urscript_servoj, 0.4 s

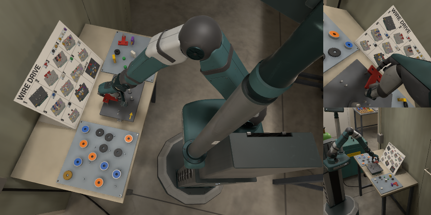R joints -71 36 115 -8 -8, 228 519 965, 8 -3 -100, 22 98 -1, 43, tips 16 7 124, 15 85 125, 6 44 65. Torso joints 728. Base. Camera -196 330 1827, 39 -5 -92, -2 -100 5
servoj([-1.2396, 0.6222, 2.0098, -0.1326, -0.1393])
rq_move(140)
set_thumb([0.016, 0.007, 0.124])
set_index([0.015, 0.085, 0.125])
set_middle([0.006, 0.044, 0.065])
set_torso([0.728])
set_base([0.000, 0.000, 0.0000])

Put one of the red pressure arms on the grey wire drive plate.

servoj([-1.2402, 0.6482, 2.0052, -0.1542, -0.1388])
rq_move(180)
set_thumb([0.015, 0.013, 0.124])
set_index([0.016, 0.079, 0.125])
set_middle([0.006, 0.045, 0.065])
